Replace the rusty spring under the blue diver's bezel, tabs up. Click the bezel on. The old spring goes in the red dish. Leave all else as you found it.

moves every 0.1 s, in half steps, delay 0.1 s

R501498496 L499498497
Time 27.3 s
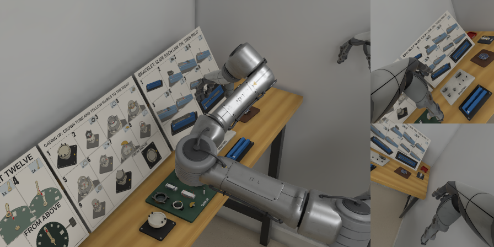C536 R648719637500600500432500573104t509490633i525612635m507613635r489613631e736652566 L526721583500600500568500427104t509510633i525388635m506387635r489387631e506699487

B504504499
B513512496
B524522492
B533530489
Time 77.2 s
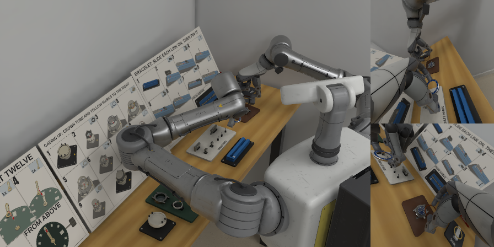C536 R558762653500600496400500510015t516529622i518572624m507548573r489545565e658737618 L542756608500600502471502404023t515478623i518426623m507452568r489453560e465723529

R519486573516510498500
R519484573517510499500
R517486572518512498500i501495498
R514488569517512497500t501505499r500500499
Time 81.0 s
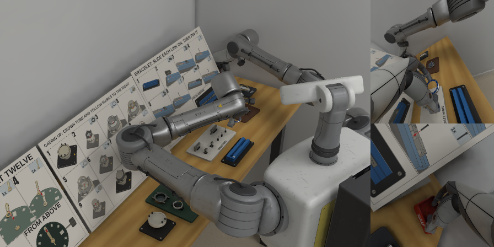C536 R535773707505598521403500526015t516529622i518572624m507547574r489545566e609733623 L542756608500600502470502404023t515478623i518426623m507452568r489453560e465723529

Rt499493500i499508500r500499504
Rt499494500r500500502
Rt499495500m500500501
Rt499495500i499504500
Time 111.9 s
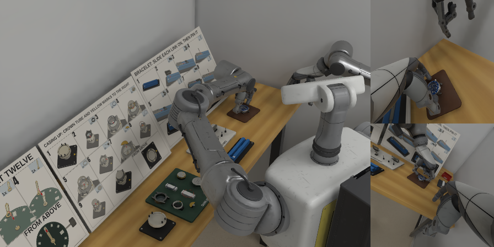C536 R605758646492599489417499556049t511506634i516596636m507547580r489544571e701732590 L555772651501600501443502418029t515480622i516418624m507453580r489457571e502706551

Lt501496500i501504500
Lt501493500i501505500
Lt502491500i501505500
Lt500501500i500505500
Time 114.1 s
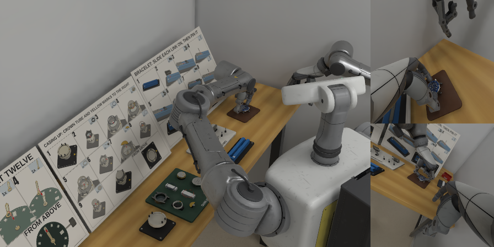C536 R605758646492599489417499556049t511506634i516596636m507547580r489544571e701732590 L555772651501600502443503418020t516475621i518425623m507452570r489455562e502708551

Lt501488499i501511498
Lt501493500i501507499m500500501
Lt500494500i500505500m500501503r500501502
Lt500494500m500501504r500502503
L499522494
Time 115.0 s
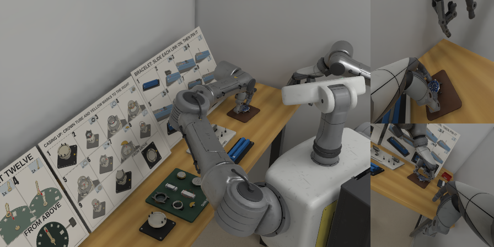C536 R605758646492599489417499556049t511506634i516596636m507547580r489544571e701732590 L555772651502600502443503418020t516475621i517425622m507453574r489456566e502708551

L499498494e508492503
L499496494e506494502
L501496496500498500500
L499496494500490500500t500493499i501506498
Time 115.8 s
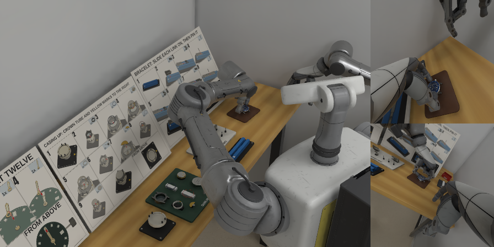C536 R605758646492599489417500556049t511506634i516596636m507547580r489544571e701732590 L555772651501600502455502411019t516474622i517425624m507452574r489456565e502702551

L498498492500464500500t501489497i502511496m500500498r500500498e516476501
L500498493500470500500t501488497i501512496m500500498
L500498493502478501500t501487497r500499498
L499500494500488500500t501486496i502513495m500499498
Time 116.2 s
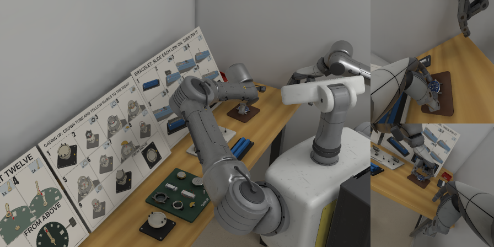C536 R605758646492599489417500556049t511506634i516596636m507547580r489544571e701732590 L555772650500600502480502402019t516474623i517425624m507452571r489455563e504696550

L498502496t501486496i502514495
Lt501487496i502513495m500499498r500500499
Lt501492498i502509497r500499498
Lt500493498i501507497
Lt500492498i501509497m500500499
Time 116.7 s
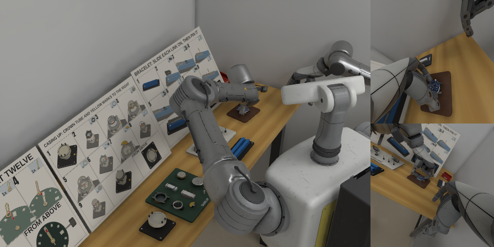C536 R605758646492599489417499556049t511506634i516596636m507547580r489544571e701732590 L555772649501600502483502401020t516474622i517425624m507451568r489453560e504696551

Lt500493498i501507498
Lt500498500i500503500
Lt500501500i500500501m500500501
Li500499500
Lt500502500i500498500
hold
Lt500503500i500496500
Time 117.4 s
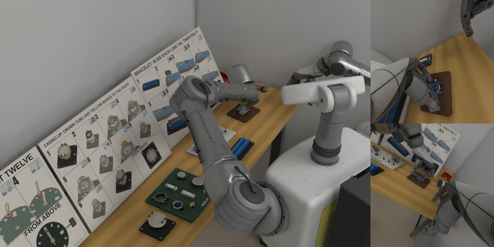C536 R605758646492599489417499556049t511506634i516596636m507547580r489544571e701732590 L555772649500600502483502401021t515475622i517424623m507451569r489453560e504696551

Lt499506500i499492500m500501503r500502503
Lt499506500m500502507r500501505
Li499497500m500502508r500501506
L501496496m500500506r500501506
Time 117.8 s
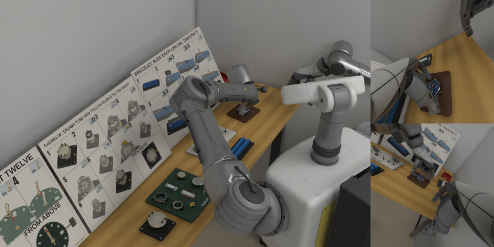C536 R605758646492599489417499556049t511506634i516596636m507547580r489544571e701732590 L555772649500600501483502401030t515480622i516417624m507453572r489454563e504696551

L501484496m500500504r500501505
L499470497t500501502i500499502m500500503r500502504
L499458494t499505505i500495505
L499450487t498508508i500494508
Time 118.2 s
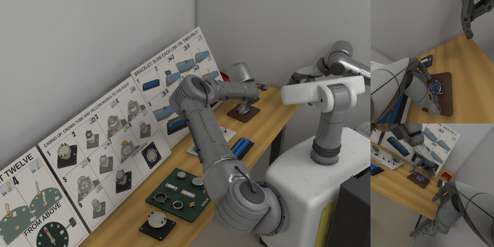C536 R605758646492599489417499556049t511506634i516596636m507547580r489544571e701732590 L555769649500600502483502401031t514482623i516416624m507453579r489456570e504694550

L498444474t497509509i500492509r500500501e490458486
L493438464i500494506e483448479
L492434454t499505502i500496502e476446474
L492438451t500502500e475452473
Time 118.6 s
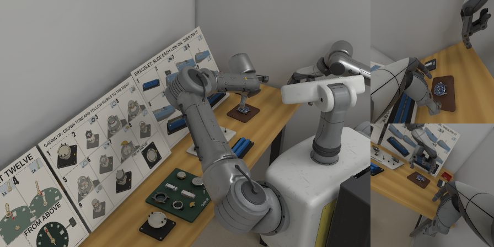C536 R605758646492599489417500556049t511506634i516596636m507547580r489544571e701732590 L555760646500600502483502401046t512492633i516407634m507453580r489457571e501685547

L495452461t500501500i500499500
L496470473
L499484487
L499492494
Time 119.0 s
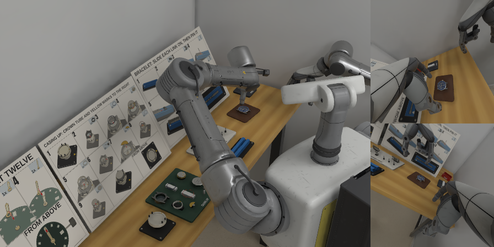C536 R605758646492599489417499556049t511506634i516596636m507547580r489544571e701732590 L553748638500600502483502401049t511494634i516404635m507453580r489457571e496676541

hold
hold
hold
hold
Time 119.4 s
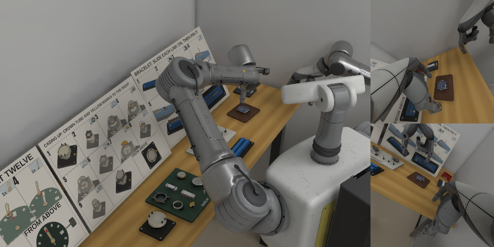C536 R605758646492599489417499556049t511506634i516596636m507547580r489544571e701732590 L553747637500600502483502401049t511494634i516404635m507453580r489457571e496676541

hold
hold
hold
hold
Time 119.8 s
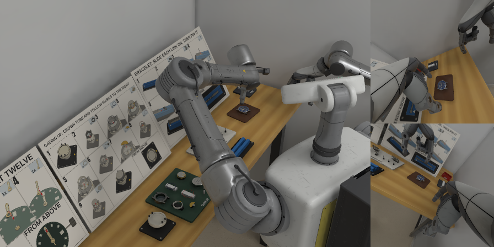C536 R605758646492599489417499556049t511506634i516596636m507547580r489544571e701732590 L553747637500600502483502401049t511494634i516404635m507453580r489457571e496676541

hold
hold
hold
hold
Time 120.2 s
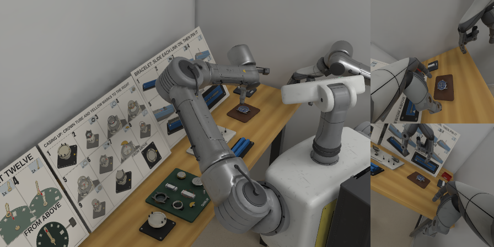C536 R605758646492599489417499556049t511506634i516596636m507547580r489544571e701732590 L553747637500600502483502401049t511494634i516404635m507453580r489457571e496676541

done
